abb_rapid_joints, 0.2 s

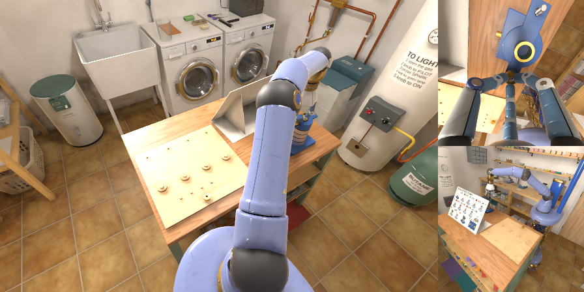R joints 35 55 -38 55 31 78 121, 433 -477 180, 1 -1 -100, -99 12 -1, 13, tips 0 -15 146, 12 7 146, -14 7 147. Torso joints 594. Base. Head -29 49. Camera 7 115 756, 58 -32 -75, -48 -88 0
MoveAbsJ [35.2,55.0,-38.3,55.1,31.4,77.8,120.6], vmax, fine, tool0;
g_MoveTo 13.1;
Set_thumb [0.0,-14.5,146.4];
Set_index [12.0,6.8,146.1];
Set_middle [-13.8,6.5,146.8];
Set_torso [593.9];
Set_base [0.0,0.0,0.0];
Set_head [-28.6,48.6];

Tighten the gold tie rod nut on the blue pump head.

MoveAbsJ [33.7,57.3,-43.4,54.4,36.6,79.5,141.1], vmax, fine, tool0;
g_MoveTo 19.4;
Set_thumb [0.0,-14.7,147.0];
Set_index [22.6,16.2,152.6];
Set_middle [-10.1,3.4,145.0];
Set_torso [591.9];
Set_base [0.1,-0.1,0.0];
